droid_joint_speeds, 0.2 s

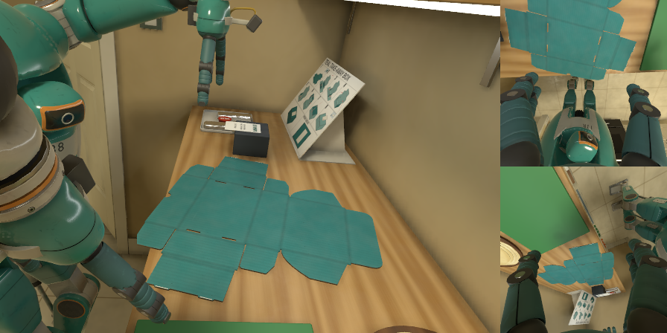R joints 27 91 1 104 -67 94 45, 384 -394 199, 8 36 -93, -94 34 5, 126, tips 0 -75 146, 12 74 147, -12 74 147. L joints 116 34 -66 80 -72 104 -16, 439 -11 302, 0 0 -100, 0 -100 0, 126, tips 0 75 145, 12 -74 147, -12 -74 147. Torso joints 478. Base. Camera 516 -632 466, 2 89 -46, 99 3 11

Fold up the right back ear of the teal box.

[0.71, -0.20, -0.90, -0.09, -0.06, -0.26, -1.05, 0.00, 0.000, 0.000, 0.000, 0.000, 0.000, 0.000, 0.000, 0.000, 0.000, -0.01, 0.00, 0.00, 0.01, 0.00, -0.01, 0.00, 0.00, 0.000, 0.000, 0.000, 0.000, 0.000, 0.000, 0.000, 0.000, 0.000, 0.002, 0.000, 0.000, 0.00]
